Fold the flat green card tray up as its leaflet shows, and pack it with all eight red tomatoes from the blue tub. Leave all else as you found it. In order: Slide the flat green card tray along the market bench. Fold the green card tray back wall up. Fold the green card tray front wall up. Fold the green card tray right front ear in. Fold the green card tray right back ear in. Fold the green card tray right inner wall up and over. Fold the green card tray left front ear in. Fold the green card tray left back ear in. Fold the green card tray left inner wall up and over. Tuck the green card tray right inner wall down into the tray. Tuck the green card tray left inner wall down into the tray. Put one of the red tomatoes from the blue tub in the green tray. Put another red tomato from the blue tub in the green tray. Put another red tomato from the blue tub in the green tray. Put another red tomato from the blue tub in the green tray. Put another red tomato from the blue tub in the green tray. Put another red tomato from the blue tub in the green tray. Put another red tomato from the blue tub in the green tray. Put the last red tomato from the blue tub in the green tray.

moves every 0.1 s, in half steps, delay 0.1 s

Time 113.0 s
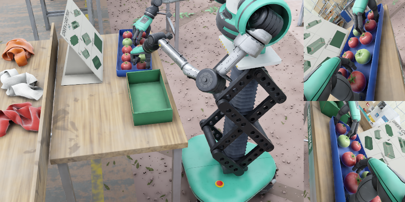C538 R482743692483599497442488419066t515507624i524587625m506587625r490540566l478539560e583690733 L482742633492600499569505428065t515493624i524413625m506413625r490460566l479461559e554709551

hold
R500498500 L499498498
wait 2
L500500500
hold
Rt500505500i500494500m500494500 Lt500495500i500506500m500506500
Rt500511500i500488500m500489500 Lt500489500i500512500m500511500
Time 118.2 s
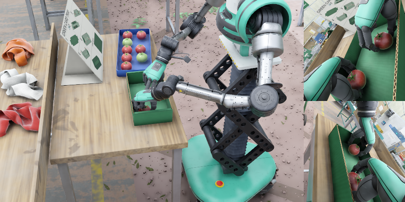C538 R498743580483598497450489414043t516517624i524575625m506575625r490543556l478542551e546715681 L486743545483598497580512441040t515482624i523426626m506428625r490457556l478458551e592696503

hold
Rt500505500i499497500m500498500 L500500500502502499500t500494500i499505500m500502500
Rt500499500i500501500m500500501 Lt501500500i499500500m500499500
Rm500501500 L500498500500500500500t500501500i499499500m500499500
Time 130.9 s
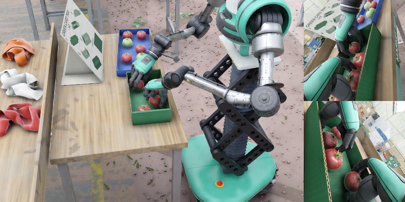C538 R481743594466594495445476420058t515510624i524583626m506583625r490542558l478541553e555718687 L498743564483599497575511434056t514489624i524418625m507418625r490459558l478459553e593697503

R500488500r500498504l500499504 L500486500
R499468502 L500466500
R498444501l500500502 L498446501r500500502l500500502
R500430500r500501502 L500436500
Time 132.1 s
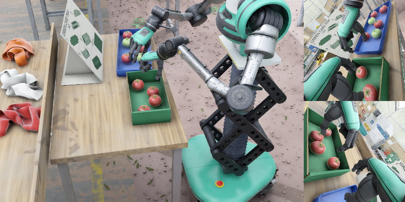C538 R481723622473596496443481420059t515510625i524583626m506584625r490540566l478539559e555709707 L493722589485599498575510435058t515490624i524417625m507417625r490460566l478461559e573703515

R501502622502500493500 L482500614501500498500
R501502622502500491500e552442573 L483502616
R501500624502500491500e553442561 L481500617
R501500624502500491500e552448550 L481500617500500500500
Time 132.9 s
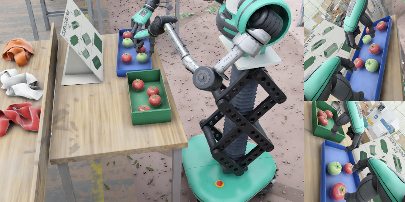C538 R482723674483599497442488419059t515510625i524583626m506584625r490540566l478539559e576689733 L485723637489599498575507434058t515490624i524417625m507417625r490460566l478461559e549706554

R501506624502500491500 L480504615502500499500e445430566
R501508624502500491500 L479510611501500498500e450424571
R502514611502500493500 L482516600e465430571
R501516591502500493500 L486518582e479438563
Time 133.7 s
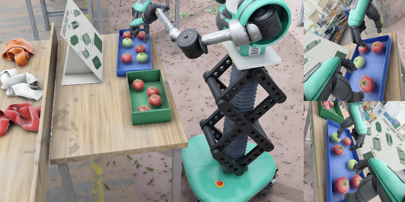C538 R482727713491600498442493419059t515510625i524583626m506584625r490540566l478539559e581688734 L479726674492600498575505434058t515490624i524417625m507417625r490460566l478461559e536683580

hold
hold
hold
R502502499 L499500502
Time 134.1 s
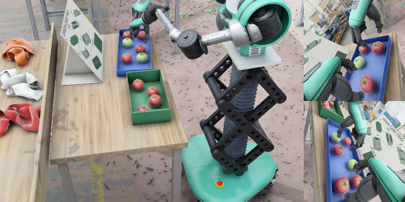C538 R482727713491600499441494419059t515510625i524583626m506584625r490540566l478539559e580687734 L479726673492600499575506434058t515490624i524417625m507417625r490460566l478461559e536683580

hold
hold
R500502500t500499500i500502500m501502500 L500502500
R495522497t500497500i500504500m501503500 L500522500t500504500i500496500m500496500e498498501
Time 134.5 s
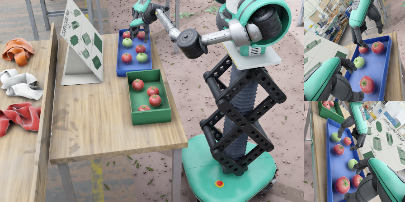C538 R482727713491600499441494419059t515510625i524583626m506584625r490540566l478539559e581688734 L479726674492600499575506434058t515490624i524417625m507417625r490460566l478461559e536683580

R492544494m500503500 L501544502498500501500e499496502
R495556495 L498556501e499496504
R498556499 L498556501e501498504
R498548501 L498548499e503504505
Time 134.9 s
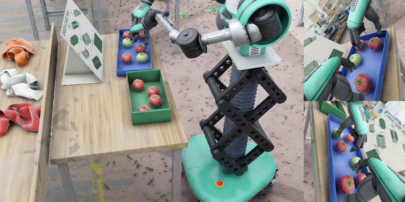C538 R481736712492600498442494419065t515507625i524587626m506587625r490540566l478539559e580689733 L479735674491600498575505434065t515493624i524413625m507413625r490460566l478461559e536682581

R500538500 L500538500e505508505
R500522500 L502522499e505508503
L502508499
hold
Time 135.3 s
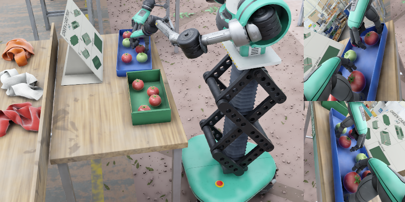C538 R481743712491600499442494419065t515507625i524587626m506587625r490540566l478539559e580692732 L479742674491600498575505434065t515493624i524413625m507413625r490460566l478461559e536684582

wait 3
Rt500503499i500496499m500494500 Lt500494500i500506500m500506500
Rt500509499i500491499m500489500 Lt500488500i500512500m500511500
Rt500510500i500489500m500488500 Lt500487500i500512500m500512500
Rt500511500i500488500m500489500 Lt500489500i500511500m500511500
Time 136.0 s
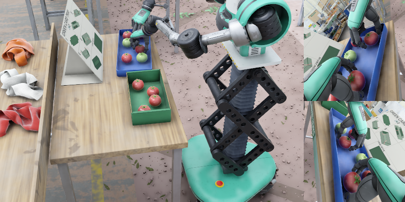C538 R481743712491600499441494419052t515512624i524581625m506579625r490540566l478539559e580692732 L479742674491600498575505434050t515486624i524421625m507421625r490460566l478461559e537684582

Rt500499500i499500500m500499500 Lt500500499i500501500m500500499
Rt500505500i499501500m500499499r500500499 Lt500495499i499501499m500501499r500500499l500500499
Rt501510499i499500500m500497499r500500497l501500497 Lt501490499i499503499m499502499r500500497l501500497
Rt501512498i500496499m500495498 Lt501489499i499505499m499504499
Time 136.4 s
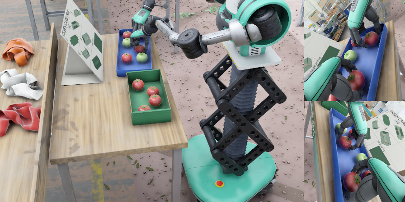C538 R481743712491600499442494419048t515514625i523578625m506577626r490540565l478539559e580692732 L479742674491600498575505434047t515485624i524423625m507423625r490460565l478461559e537684582

R502486499t500509498r500500497 L500486500t501489499i500507500m500506499r500500497l501499497
R501464498t500511498i500492499m500491498r500500497l501501498 L500466500t501489499m500507499r500500497
R499438498t500511499i499493500m500492499l501501498 L501442498r500500497l500500498
R499418498i499494500r500500497l500500498 L501424498r500500497l500500498e482468486
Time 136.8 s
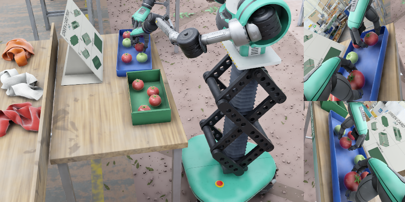C538 R481738712491600499441494419045t516516624i524576625m506576625r491540561l479540555e580691732 L479738674491600498575505434044t515483624i524424626m506424625r490460561l479460555e536683581

R502418477500498500500l500500498 L503420481e473454466
R501432440502496499500i500496499r499501497l500500498 L509430448i499506499r500499497l500499498e470460433
R500456405502494499500 L512454412e477480403
R498480383l500501498 L515478391e489500387
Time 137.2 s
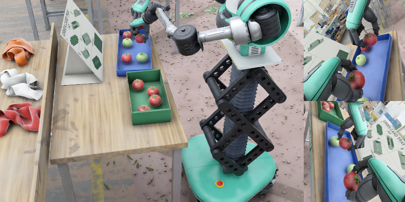C538 R481723705491600499443494418044t515516624i524575625m506575625r490540558l479540553e579687734 L480723668491600499575506434043t515483624i524425626m506425625r490459558l478459553e531675573

R501496376500496500500 L517496382t500489498m500505499r500499499l500499498e502508382
R501500376498496501500r500501499l500501499 L519504381e513508381
R499500376498496501500 L521504383e526514386
R499502376498496501500e443504488 L521504381r499499499e535516390
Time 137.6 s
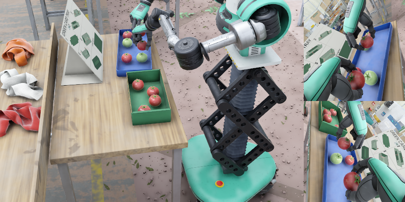C538 R481722679492600499445495416044t515516624i524575625m506575625r490541557l478541551e573683736 L484721644490600499575507434043t515483624i524425626m506425625r490458557l478458551e531676549

R499500378498496501500r500502499e441530472 L519502381499500498500e542506392
R501502376498496501500e441554455 L519506381
R499500376498496501500e437560442 L519502381
R498500374499496502500e438562429 L519502381
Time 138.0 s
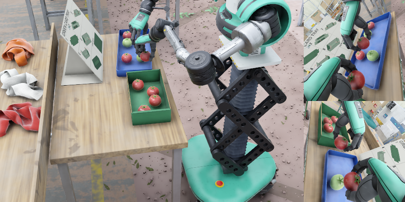C538 R482723654492600499448495415044t515516624i524575625m506575625r490543556l478541551e561688730 L488722620491600499575506434043t515483624i524425626m506425625r490458556l478458551e539677527

R499500376501496502500 L519504381
R501502376500496500500 L519504381
R501502378498496501500 L519504381
R501500378498496501500 L519502381499500498500
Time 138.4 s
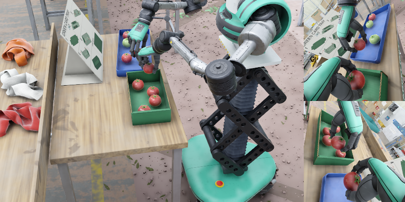C538 R482723627492600499451496413044t515516624i524575625m506575625r490543556l478541551e548699714 L492722595490600499575506434043t515483624i524425626m506425625r490458556l478458551e554674507

R499500378500496500500 L519502383
R499500376500496500500 L520502385
R501500378498496501500 L518502386
R502500380499496502500 L518502386
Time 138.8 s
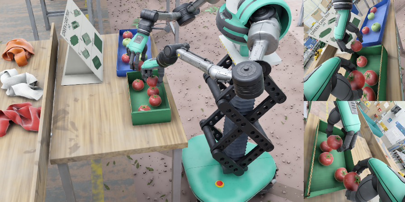C538 R482724602492600499453496412044t515516624i524575625m506575625r490543556l478541551e537705694 L496723570491600499575506434043t515483624i524425626m506425625r490458556l478458551e573668494

R500502390501496502500 L517502397501500498500
R499500407500496500500 L513502414
R498500438 L508500442
R499500473 L504498474
